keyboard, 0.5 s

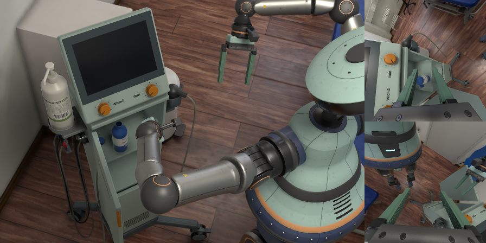R 225 1187 1067, -9 82 -57, -97 -19 -13, 80. L -8 1331 974, 12 76 64, 47 52 -71, 38. Camera 2414, 4 80 60, 100 -5 0

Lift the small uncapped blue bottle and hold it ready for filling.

R> a41 f90 w10 k17 e11 j1 L> a29 f46 w5 i8 q16 l10
